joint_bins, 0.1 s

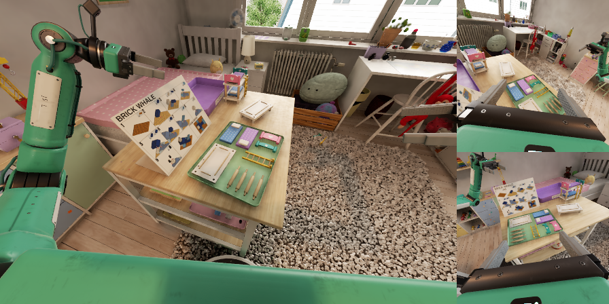R joints 12 60 34 121 -66 87 -22, 427 -390 353, 48 76 -44, 85 -53 2, 110. L joints 56 47 -15 103 -77 77 -19, 593 245 402, 38 -86 -35, -91 -42 5, 110. Torso joints 509. Base. Head 4 47. Camera 112 5 563, 69 5 -73, 7 -100 0

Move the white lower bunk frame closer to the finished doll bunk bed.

128 128 128 128 128 128 128 255 128 128 128 128 128 128 128 255 128 129 129 132 128 128
